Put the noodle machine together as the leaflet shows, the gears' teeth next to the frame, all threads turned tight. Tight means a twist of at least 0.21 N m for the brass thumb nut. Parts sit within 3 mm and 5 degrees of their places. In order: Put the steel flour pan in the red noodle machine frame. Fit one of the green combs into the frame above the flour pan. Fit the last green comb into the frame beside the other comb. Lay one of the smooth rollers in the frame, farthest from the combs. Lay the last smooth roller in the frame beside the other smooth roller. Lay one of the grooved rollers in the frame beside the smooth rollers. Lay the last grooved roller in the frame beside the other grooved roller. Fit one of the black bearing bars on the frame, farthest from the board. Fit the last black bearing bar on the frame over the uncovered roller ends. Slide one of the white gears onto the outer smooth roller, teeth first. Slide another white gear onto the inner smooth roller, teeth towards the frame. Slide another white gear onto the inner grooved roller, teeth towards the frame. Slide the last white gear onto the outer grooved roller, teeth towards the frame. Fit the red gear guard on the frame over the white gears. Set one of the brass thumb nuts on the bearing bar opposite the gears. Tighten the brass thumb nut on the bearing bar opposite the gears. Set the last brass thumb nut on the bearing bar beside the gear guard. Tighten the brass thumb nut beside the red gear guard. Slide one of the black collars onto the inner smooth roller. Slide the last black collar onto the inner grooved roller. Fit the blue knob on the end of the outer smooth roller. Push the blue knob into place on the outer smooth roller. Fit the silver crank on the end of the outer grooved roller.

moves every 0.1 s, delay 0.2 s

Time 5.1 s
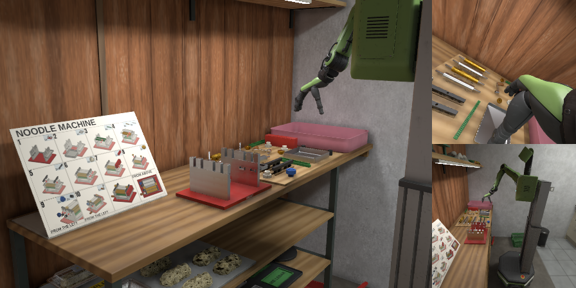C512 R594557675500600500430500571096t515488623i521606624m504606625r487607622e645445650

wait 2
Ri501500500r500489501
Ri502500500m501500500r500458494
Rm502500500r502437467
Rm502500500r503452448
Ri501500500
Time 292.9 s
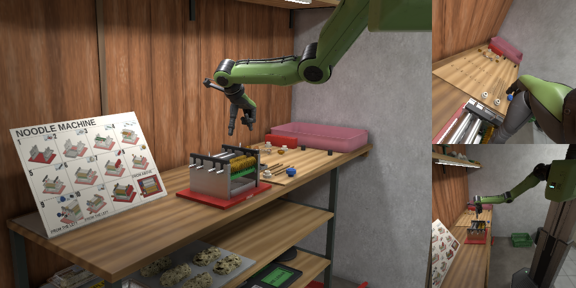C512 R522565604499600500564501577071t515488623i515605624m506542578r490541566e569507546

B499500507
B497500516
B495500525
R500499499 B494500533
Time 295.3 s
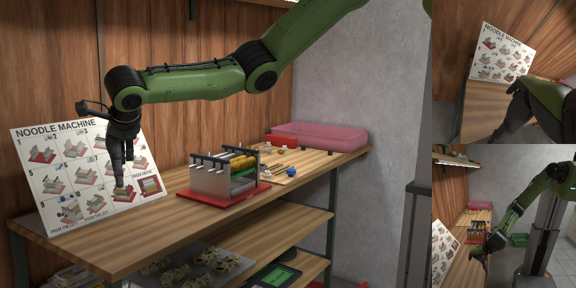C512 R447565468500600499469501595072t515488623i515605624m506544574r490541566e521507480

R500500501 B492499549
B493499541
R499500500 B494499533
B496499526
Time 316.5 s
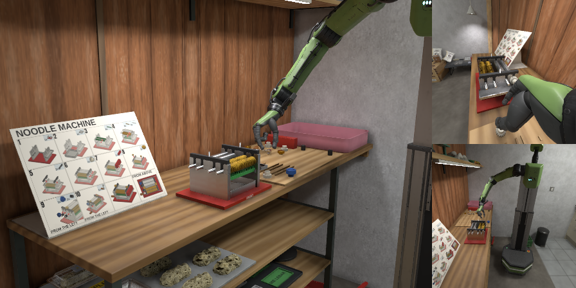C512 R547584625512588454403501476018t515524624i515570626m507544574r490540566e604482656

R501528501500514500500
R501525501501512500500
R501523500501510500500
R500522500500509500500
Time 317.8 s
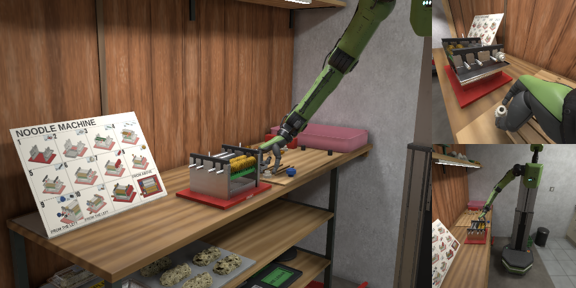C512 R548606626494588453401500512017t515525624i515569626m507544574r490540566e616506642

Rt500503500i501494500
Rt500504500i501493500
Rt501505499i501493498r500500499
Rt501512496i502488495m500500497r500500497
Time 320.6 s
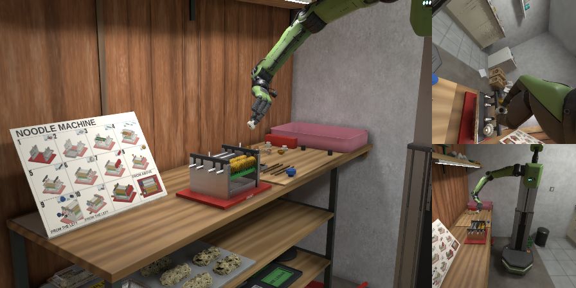C512 R534560629454582465538483409007t515530624i516560625m507544563r490542556e589469654

R493477494497476528500
R494480495497480524500
R496485496498484519500
R498488497498488514500
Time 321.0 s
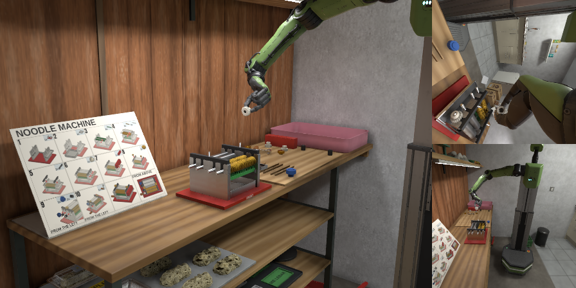C512 R530550626441557443573506432007t515530624i516560625m507544563r490542556e585466652

R499493498498494508500
R500498499
hold
hold
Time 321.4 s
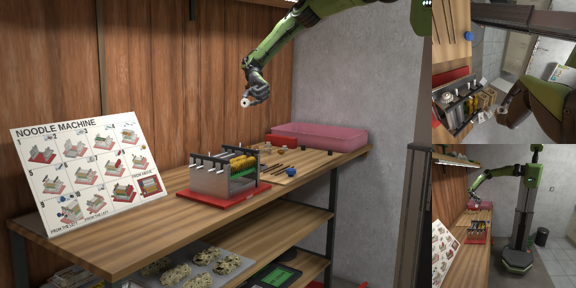C512 R529543624442540429582525448007t515530624i516560625m507544563r490542556e583465652

hold
R500504500e499504500
R500511500e499511500
R500519500e500518500
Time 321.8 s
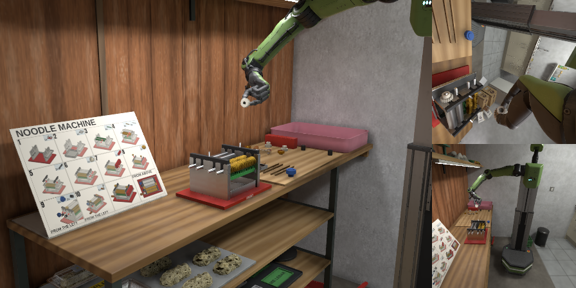C512 R529543624442539429582525448007t515530624i516560625m507544563r490542556e583465652

R500525500e500522500
R499529500e501524501
R499527500e501523500
R499524500e500522500
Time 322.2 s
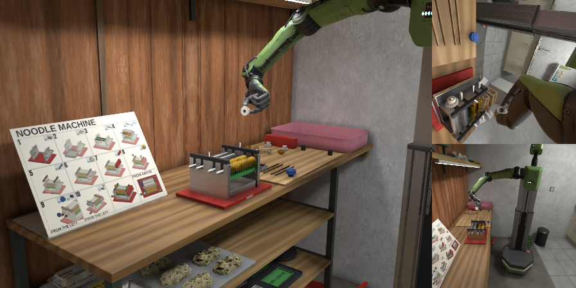C512 R529550624442539429581525447007t515530624i516560625m507544563r490542556e584472652

R499524500e500522500
R499524500e500522500
R499524500e500522500
R499521500e499522500
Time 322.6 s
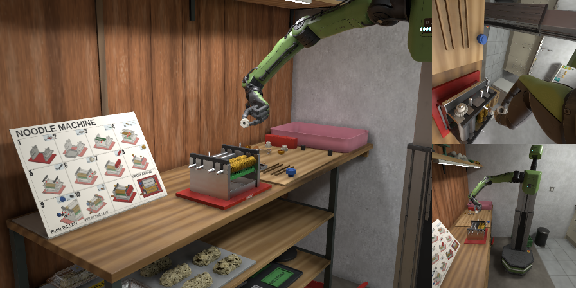C512 R529561624441540429581525447007t515530624i516560625m507544563r490542556e584482652

R499515500e498518499
hold
R500501500
hold
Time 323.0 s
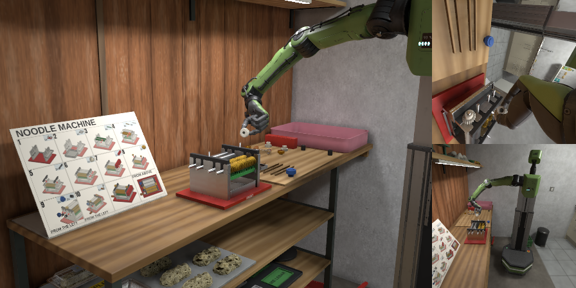C512 R528570624442539429582525448007t515530624i516560625m507544563r490542556e583491652

hold
hold
hold
hold
hold
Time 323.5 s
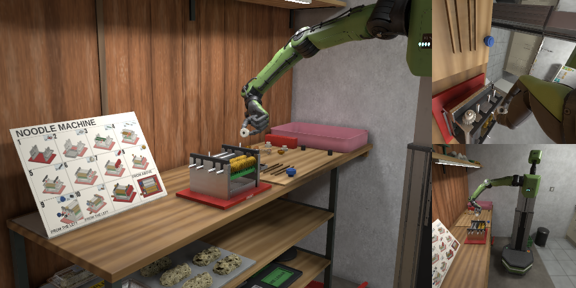C512 R529570624442539429581525447007t515530624i516560625m507544563r490542556e583491652

R501510498503502502500
R500521496506504505500
R500528495509505507500
R500529495510506509500
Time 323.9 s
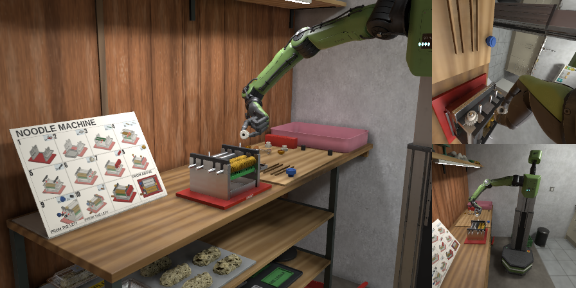C512 R529573623440540431580528447007t515530624i516560625m507544563r490542556e584492652

R500527495510505509500
R500523496509505508500
R500518497508504506500
R500513498506502505500
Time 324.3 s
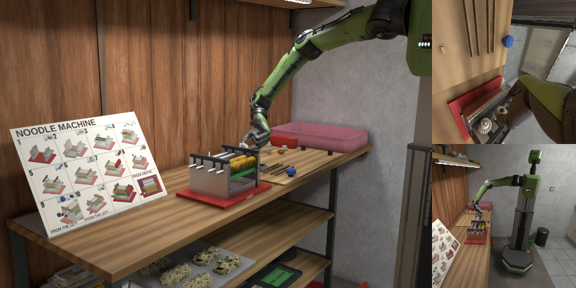C512 R528583622431541440572543446007t515530624i516560625m507544563r490542556e587494653

R500507499504501503500
hold
hold
hold
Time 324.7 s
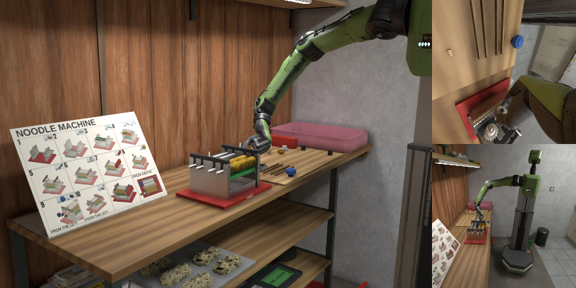C512 R528589621426540447566553447007t515530624i516560625m507544563r490542556e589495654

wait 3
R500499499
R499499498500499501500
R498499498500499502500
R498499498500499502500
R498499497500499502500
R498500496
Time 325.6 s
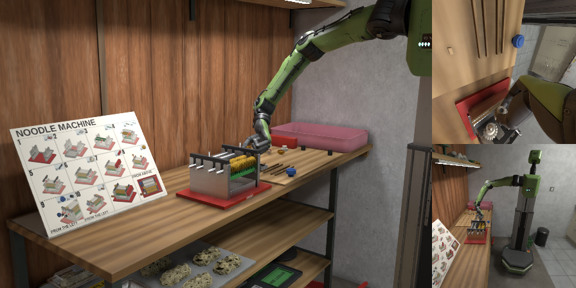C512 R527588621426539446566554448007t515530624i516560625m507544563r490542556e589495654

R497500495501500502500
R496500495
R497500495501500502500
R497500496501500502500t503517494i503484494m500501500r499501499
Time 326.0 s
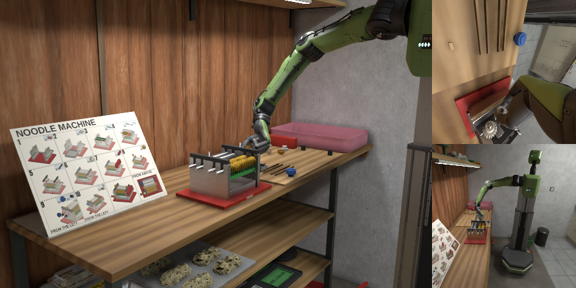C512 R526588619425538446565556449007t515530624i516560625m507544563r490542556e589495654

R497500496502500501500
R497500495502500501500
R497500495501500502500
R497500496501500502500
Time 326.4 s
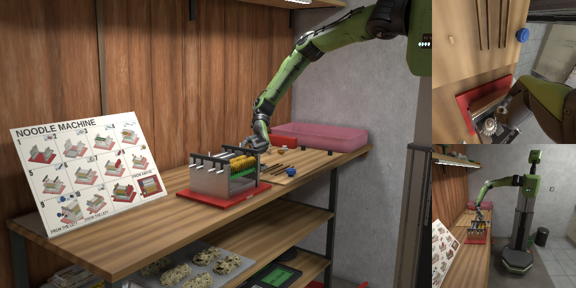C512 R525588618424537447564558450007t516531624i516560626m507545563r489543556e588495654

R497500497
R497500496501500501500
R497500496501500502500
R497500496502500502500
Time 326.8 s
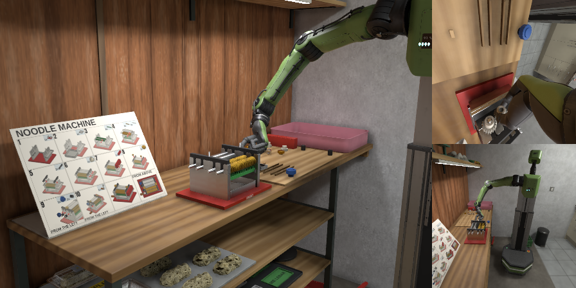C512 R524588616423536447562561451007t516531624i516561626m507545563r489543555e588495653

R498500496502500502500
R498500497
R498500498501500501500
hold
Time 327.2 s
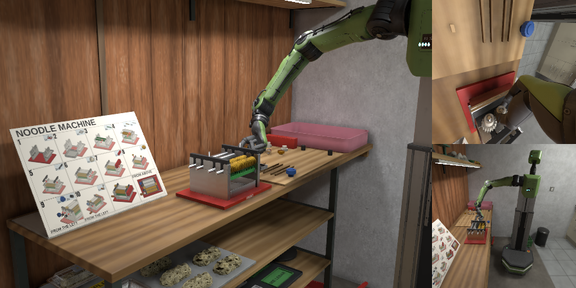C512 R522588614422535448561563452007t516531624i516561626m507545563r489543555e587495653

R500500499
hold
hold
Rt501509498i501490497
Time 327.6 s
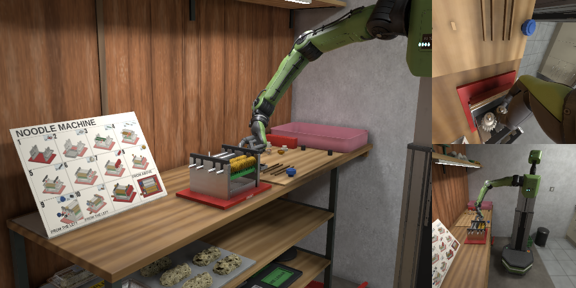C512 R522588614422535448560564453007t516531624i516560626m507545563r489543555e587495653

Rt500501500i500499500
Rt500499500i500501500
Rt500498500i500503500
Rt500497500i500503500
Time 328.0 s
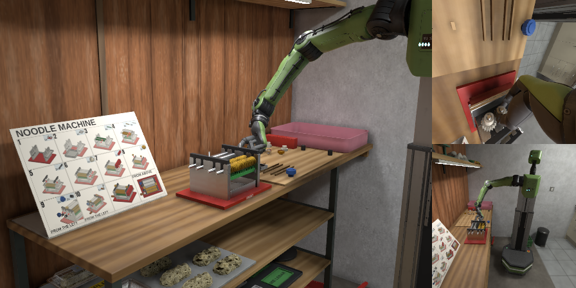C512 R522588614422535448560564453008t516530624i516561626m507545563r489543555e587495653

Rt500496500i500506500m500500502r500499502
Rm500498504r501498506
Rt499499500i499503499m500500506r501497507
Rm499500506r500498506
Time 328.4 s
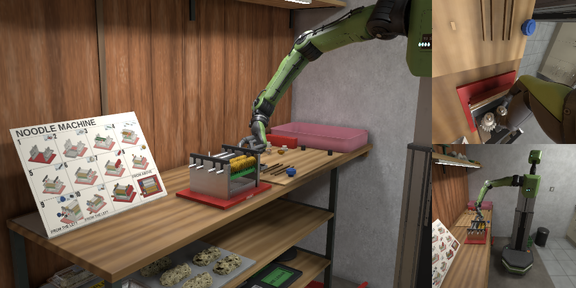C512 R522588614422535448560564453014t516526624i516565626m507545563r489543556e587495653

Ri499503500m499499506r500499504
Rr500500503
Rm500500503
hold
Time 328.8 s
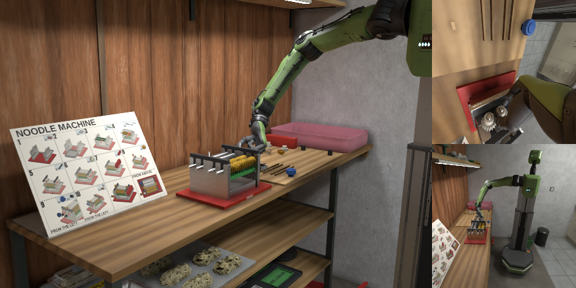C512 R522588614422535448560564453015t515525624i515567625m506544570r490540563e587495653

Ri499503500
Rm500500501
R502499502499499500500i500503501
R507497505497496499500
R512495509495493498500
R515491512493492497500i500499500
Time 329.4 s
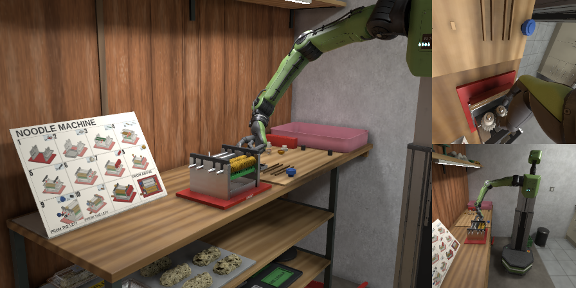C512 R522588614423535447561564453016t515525624i515569625m506543574r490540566e587495653

R513485512492491497500i500498499
R508477508491489496500
R502469503490488496500i500499500
R499465500489489496500
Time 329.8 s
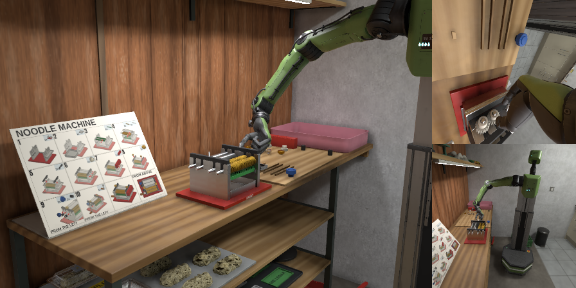C512 R528584618430533436569557454016t515525624i515570626m506543574r490540566e587494654

R498466500490490496500
R499470501492491497500
R500478501495494498500
R500489500497497499500
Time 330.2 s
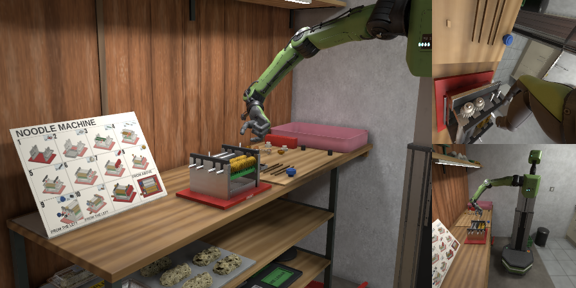C512 R528573619442527423578547458016t515525624i515569626m506543574r490540566e583491652

hold
hold
hold
B500500498
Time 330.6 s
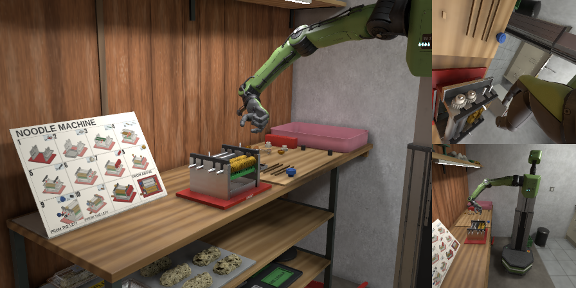C512 R528565619449523417582542461016t515525624i515569626m506543574r490540566e581490651

B500500490
B500500478
B500500466
B500500455
R501500502 B500500444
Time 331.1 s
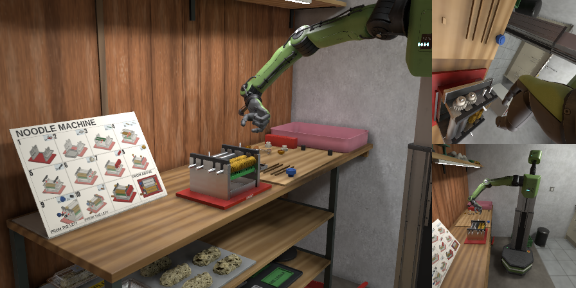C512 R530565622447523419581542459016t515525624i515569626m506543574r490540566e584490653

B500500435
B500500430
B500500425
R501500500 B500500421
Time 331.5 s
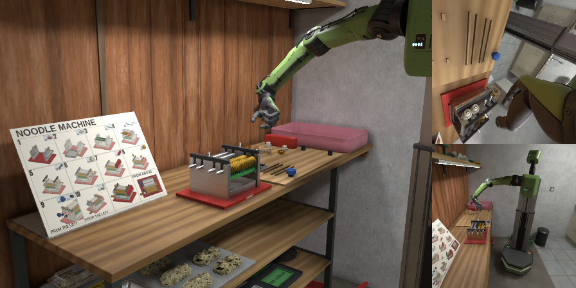C512 R539565641437523426575542449016t515525624i515569626m506543574r490540566e600490665

B500500419
B500500420
B500500423
B500500428
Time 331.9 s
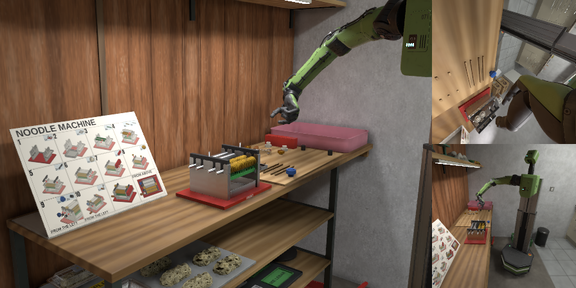C512 R561565668422523442562542434016t515525624i515569626m506543574r490540566e625490679

B500500434
B500500442
R499499499 B500500451
B500500462
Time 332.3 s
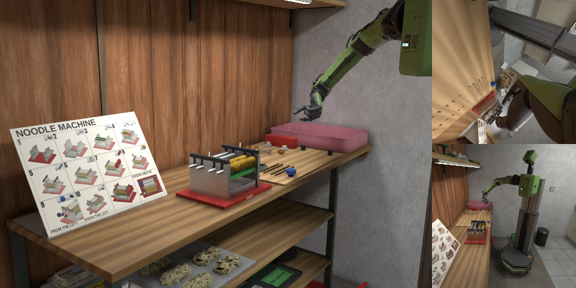C512 R590565691410523463544542420016t515525624i515569626m506543574r490540566e652490685

B500500474
R498500499 B500500486
R497500499
R498500499
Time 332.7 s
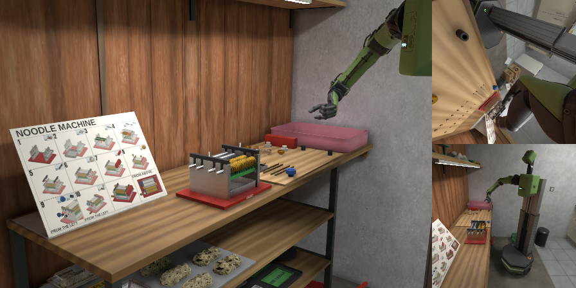C512 R606565699406523474534542416016t515525624i515569626m506543574r490540566e667490687

hold
hold
hold
R491508504500507496500t500498501i500501500
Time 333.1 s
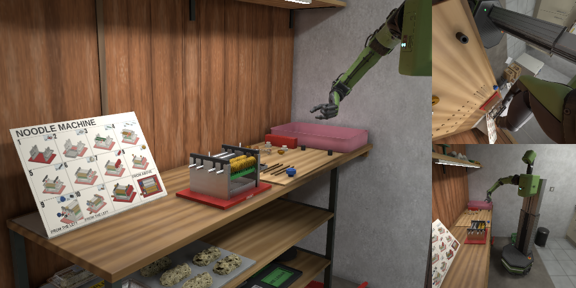C512 R607565700406523475533542416016t515525624i515569626m506543574r490540566e667490687

R481516509501515492500
R473522513500523489500t500499500
R469524517499530488500
R465524521497536488500
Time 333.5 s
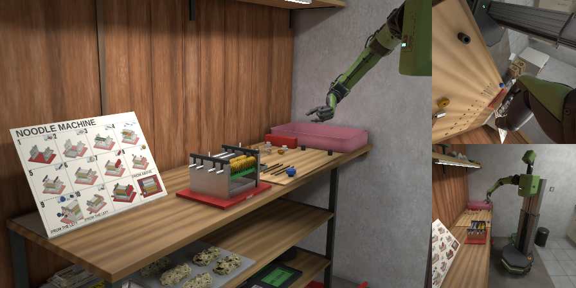C512 R601570702405530488524541412018t515524625i515570626m506544574r490540566e668491686

R464522524494542488500
R465517524492546490500
R469511523490547493500
R473505520488547497500
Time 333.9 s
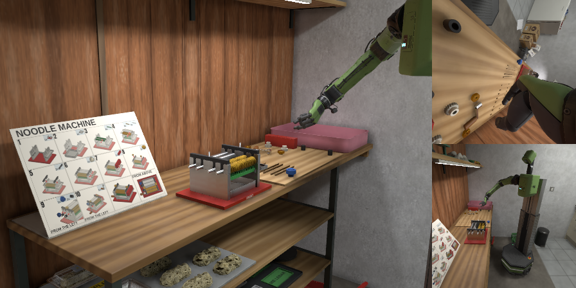C512 R588580713419547535480534408018t515524624i515570626m506544574r490540566e669495685

R479500517488546501500
R484496513489542503500
R488493509490537505500
R492493506491531506500
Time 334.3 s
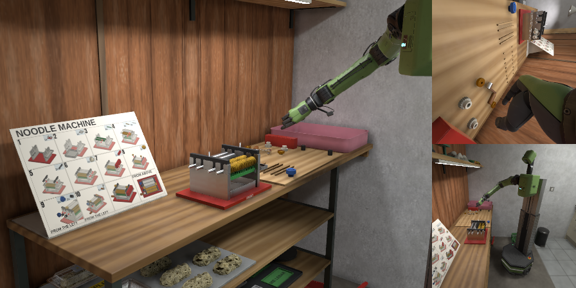C512 R579582723457558569427521436018t515524624i515570626m506544574r490540566e668500684

R494493504492525506500
R497494503494520505500
R498495502496515504500
R498497500498508502500
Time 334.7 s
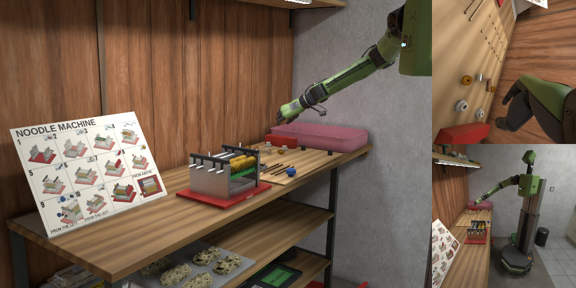C512 R577579725482565574405508470018t515524624i515570626m506544574r490540566e667504683

hold
R500499500500500500500
hold
hold
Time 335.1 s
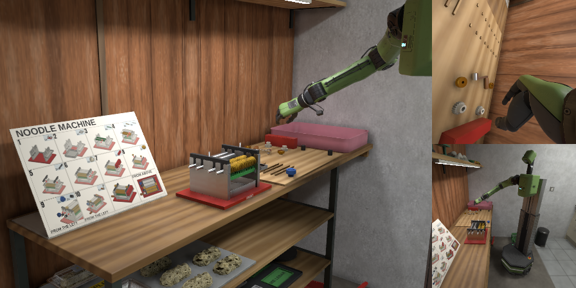C512 R577578726488567574402505480018t515524624i515570626m506544574r490540566e667505683

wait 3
R500500500
hold
hold
R503512502499502501500
R505525505498504502500
R506534505498508503500
